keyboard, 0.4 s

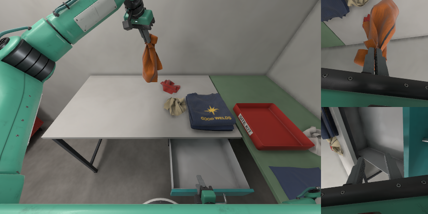R 184 657 142, 0 56 83, -2 83 -56, 41. L -64 171 622, 22 87 43, -90 1 44, 3. Base. Head 0 45. Camera 1470, 0 71 71, 100 0 0

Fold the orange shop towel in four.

R> a34 r33 w71 k4 e2 j5 z3 L> a8 s18 x3
